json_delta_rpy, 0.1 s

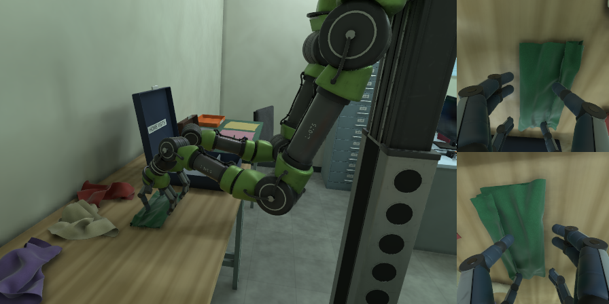R 579 -77 866, -1 10 -99, -100 -1 1, 61, tips 0 -40 145, 12 39 146, -12 39 147. L 582 37 865, -1 -10 -99, 100 0 -1, 61, tips 0 40 145, 12 -39 147, -12 -39 147. Base. Camera 219 847 1356, 15 -94 -31, -98 -18 5

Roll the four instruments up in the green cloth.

{"right": {"position": {"x": -0.6, "y": 0.2, "z": -5.0}, "grip": 0.49}, "left": {"position": {"x": 0.1, "y": 0.0, "z": -5.0}}}
